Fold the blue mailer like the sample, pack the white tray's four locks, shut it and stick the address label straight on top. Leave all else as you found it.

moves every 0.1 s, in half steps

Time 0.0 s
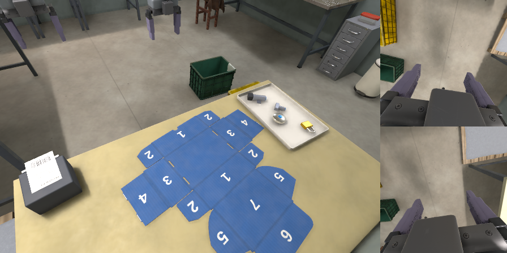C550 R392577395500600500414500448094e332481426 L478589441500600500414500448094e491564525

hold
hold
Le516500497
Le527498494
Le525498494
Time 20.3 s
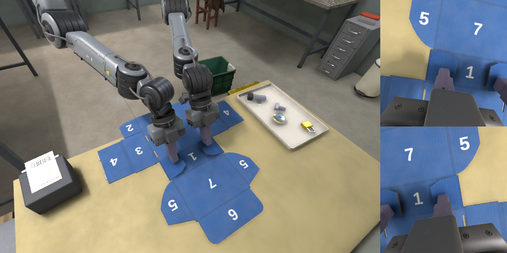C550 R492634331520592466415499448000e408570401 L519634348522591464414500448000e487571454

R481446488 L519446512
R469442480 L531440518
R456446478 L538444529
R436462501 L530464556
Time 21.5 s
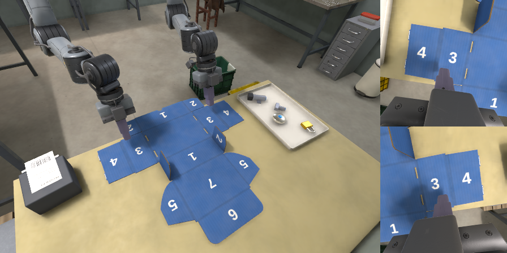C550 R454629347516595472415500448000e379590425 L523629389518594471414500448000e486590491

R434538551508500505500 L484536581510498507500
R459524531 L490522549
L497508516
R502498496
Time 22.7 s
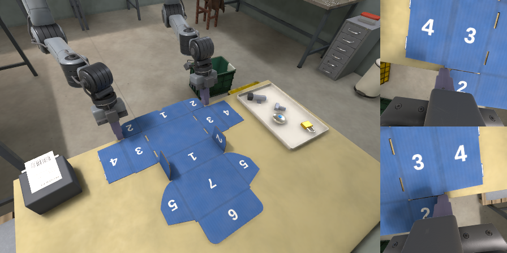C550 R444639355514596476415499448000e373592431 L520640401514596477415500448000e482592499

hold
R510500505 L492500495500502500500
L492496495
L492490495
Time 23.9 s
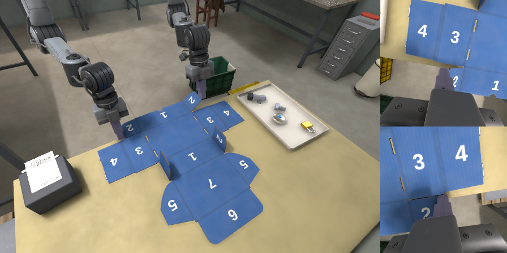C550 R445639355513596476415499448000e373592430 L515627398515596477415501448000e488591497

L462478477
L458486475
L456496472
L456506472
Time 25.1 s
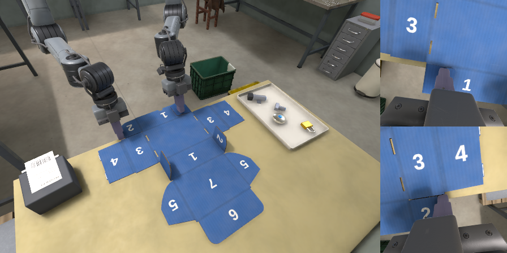C550 R445639355514596476415500448000e373592431 L496636386515596477415501448000e485590488

L502496500
L506480502
L511456507
L519442512
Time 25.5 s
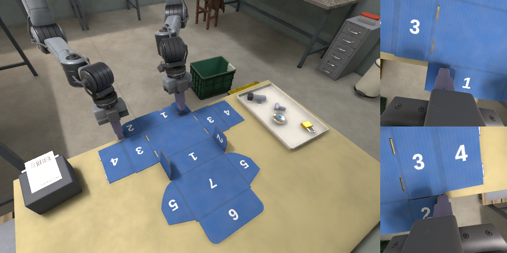C550 R445639355514596476415500448000e373592431 L496633387514596477415500448000e487590488

L533438517
L541444519500506500515
L530466496506532498500
L516490469512558497529
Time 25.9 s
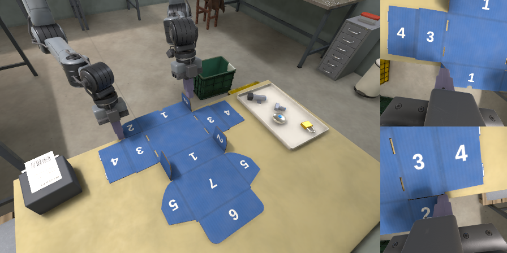C550 R445639355514596476415500448000e373592431 L504620389513597477409502458001e488589488

L510498453514570497500
L510498453514574495528
L511496457514574495500
L513498457514572497516
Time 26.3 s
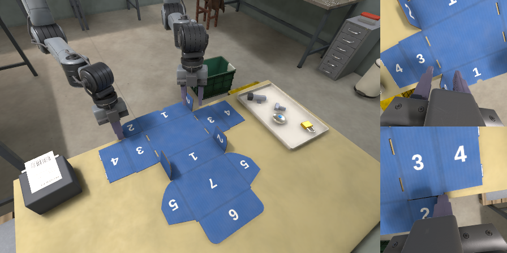C550 R445639355514596476415500448000e373592431 L506620379504599484401506512044e484585474

L512498455514572497500
L511496457512574495515
L513498459512574495500
L513502459514570497508
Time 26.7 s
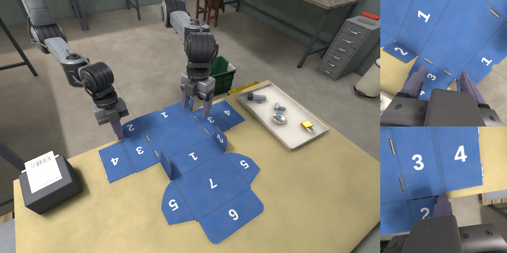C550 R445639355514596476415500448000e373592431 L509620369500600493424505565073e487576460

L513520467510556497500
L508544475506540498500
L503576490504520500500
R500502502 L502588498
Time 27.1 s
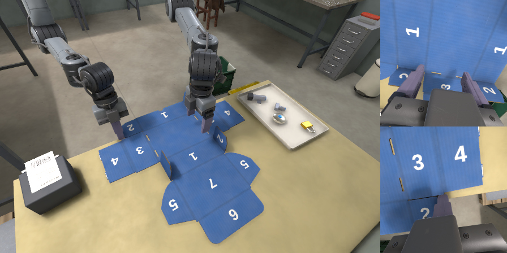C550 R445639355514596476415500448000e373592431 L511629364500600500448500586080e492567451

L502568502
L502536502
L500518500
L500514500
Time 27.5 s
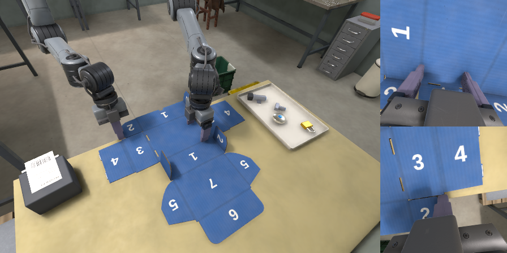C550 R445639355514596476415500448000e373592431 L511639364500600500448500585081e494565450

L500516500
L500518502
hold
hold
R504500504
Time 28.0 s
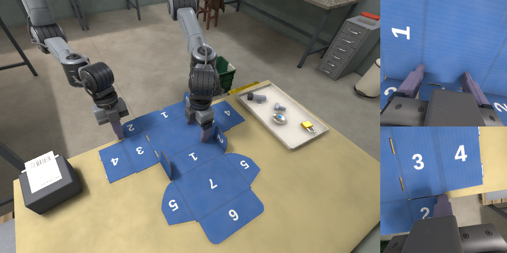C550 R445639355514596476415500448000e373592431 L511639363500600500448500585081e494564450

R508500505
R506500504
hold
R506496502
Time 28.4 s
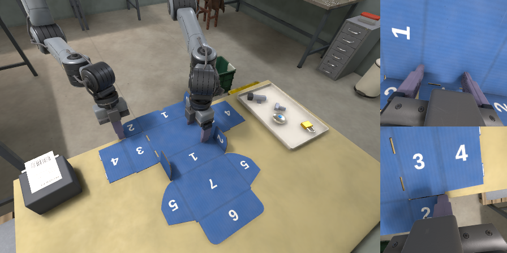C550 R445639355513596476415499448000e373592430 L511639363500600500448500586081e494565450

R506490502
R506482504500500498500
R508476505
R510470507
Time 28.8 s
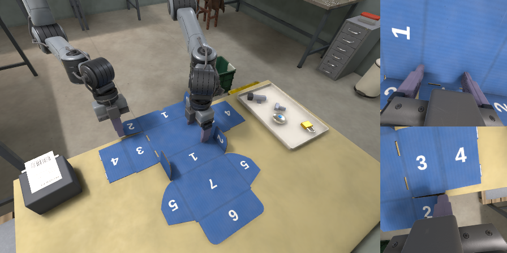C550 R446636355513596476414499448000e374592431 L511639363500600500448500586081e494564450

R513468507
R515468509
R519466512
R527468516
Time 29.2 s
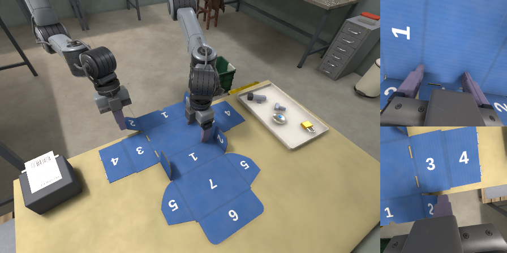C550 R449628357514596476415499448000e377592431 L511639363500600500448500586081e494564450

R531472518
R538478523
R544484528
R544496530
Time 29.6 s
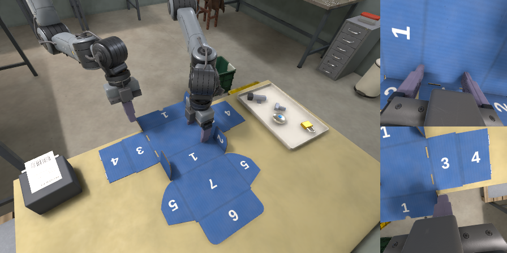C550 R457624362514596476415500448000e380591430 L511639363500600500448500586081e494564450

R542506527
R540516525
R534526523
R527534518
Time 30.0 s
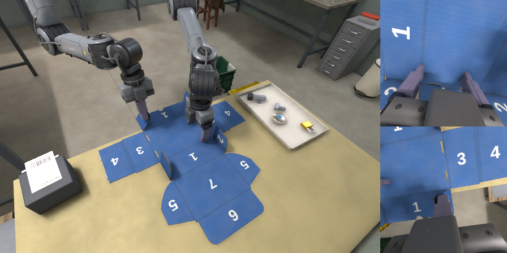C550 R466628368514596476415500448000e382590427 L511639363500600500448500586081e494564449

R521536514
R515536509
R510536507
R504528504
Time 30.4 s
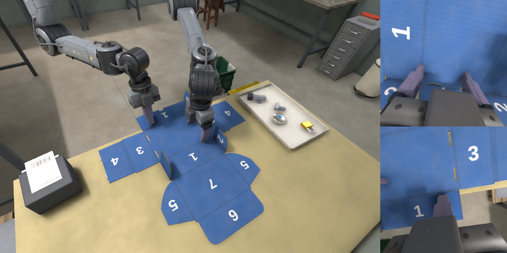C550 R469636370514596476415500448000e382590425 L511639363500600500448500586081e494564449

R500516502
R498496500
R494480498
R487458493
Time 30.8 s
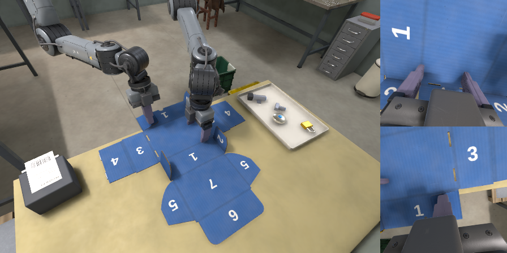C550 R468633369514596476415500448000e382590425 L511639363500600500448500586081e494564449

R481444490
R469440484
R462444479500496502510
R477464492493470510500
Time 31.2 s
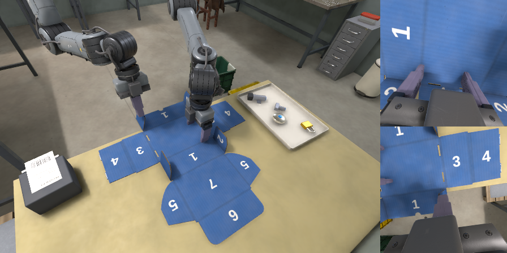C550 R462621366514596476417499444000e383590428 L511639363500600500448500586081e494564449

R499484510485444515518
R509494519482432519500
R508496521482430521523
R510496521482430519500
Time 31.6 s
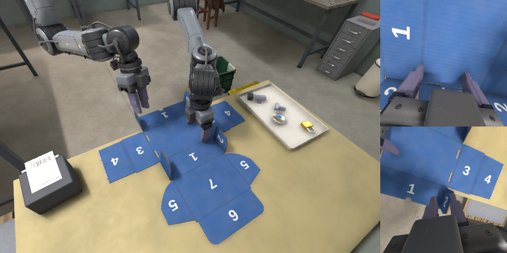C550 R464619370514594471457479412028e381590427 L511639363500600500448500586081e494564449

R510496521482430519509
R510496521482432519500e504498494
R510498521482432519509e506498494
R512500521484430519500e501498492
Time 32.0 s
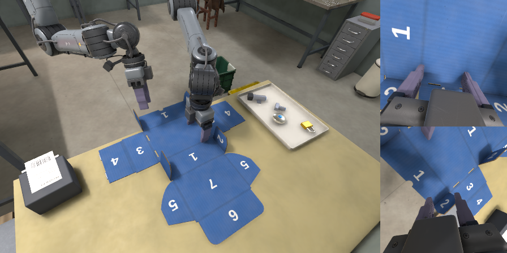C550 R466618374518592466512464407046e380590425 L511639363500600500448500586081e494564449

R514506523484432519504e495496488
R516518527487446515500
R518532531491464509500
R523556538496482506500
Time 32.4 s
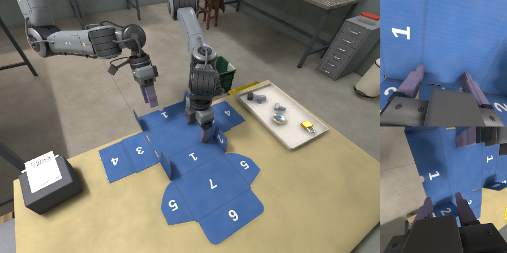C550 R471624381521591465547459422050e378588420 L511639363500600500448500586081e494564449

R525574538
R514550523
R503518508
hold
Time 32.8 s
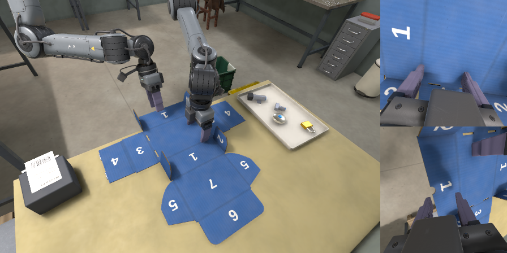C550 R474632385521591465548459422050e376585410 L511639363500600500448500586081e494564449

hold
R506524498
R514546495500502500500
R511536489
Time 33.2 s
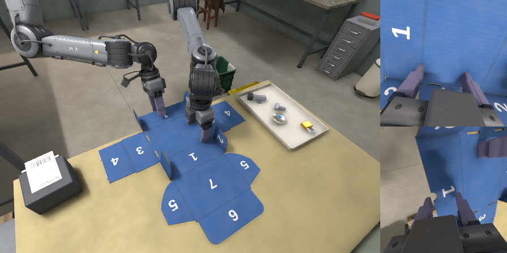C550 R475638384520591465547459422050e377583406 L511639363500600500448500586081e494564449

R507514490
R505500492
R504490496
R502482496
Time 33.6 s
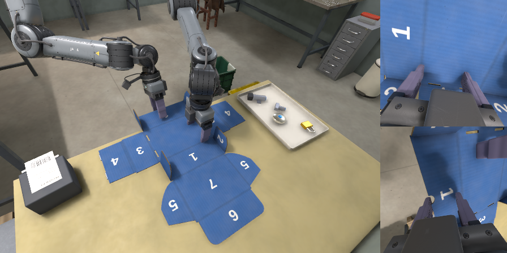C550 R476638383520591465547459422050e378582405 L511639363500600500448500586081e494564449

R504476496
R507472492504500500500
R509468491508500503500
R511464487510502505500
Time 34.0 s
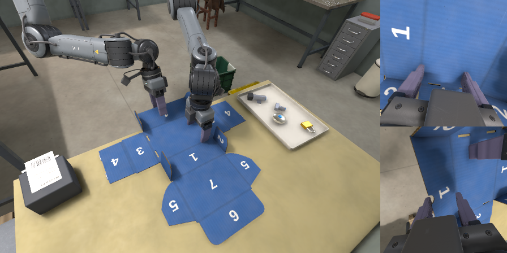C550 R477634382519593468548463420051e382584411 L511639363500600500448500585080e494564449

R511464483513502507493
R514468481515500509500
R514476481517500509483
R514484479519500510500
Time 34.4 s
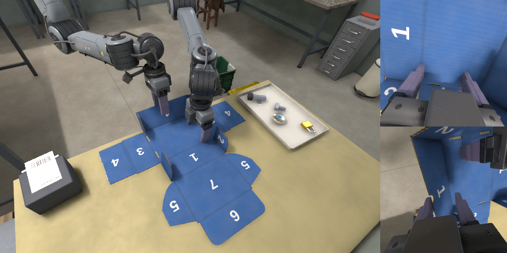C550 R479627377511598481550478416040e397585422 L511639363500600500448500585080e494564449

R514492479519502510474
R512498479517502511500
R509502483515500509487
R505504486511500507500
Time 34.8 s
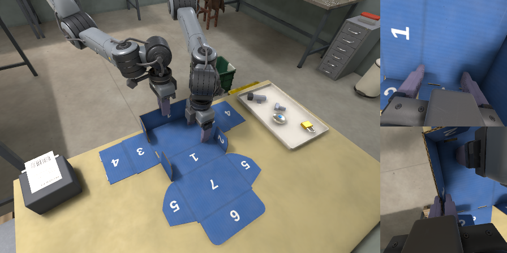C550 R482626374503600494551493414010e409579422 L511639363500600500448500585079e494564449

R503504492508500505500
R500504496504500502500e504498496
Re492508503
Re485510507
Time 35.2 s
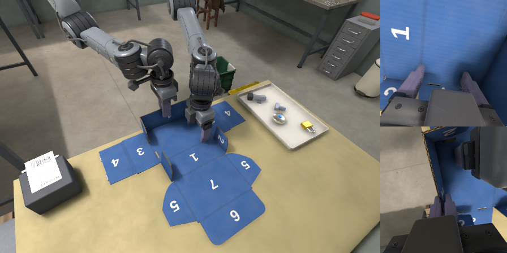C550 R482627373502600497551496414010e411579421 L511639363500600500448500585079e494564449

Re483510507
hold
Re488510505
R498502500500500500490
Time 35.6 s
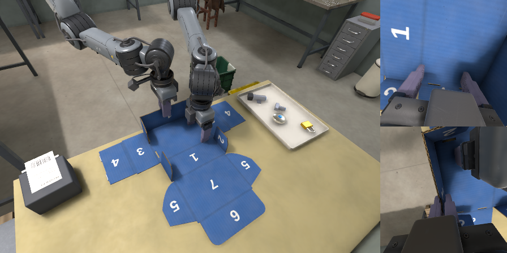C550 R482627373502600497551496414010e408580423 L511639363500600500448500585079e494564449

R496504502502500502500e492504503
R496504502
R496504502502500502500
hold
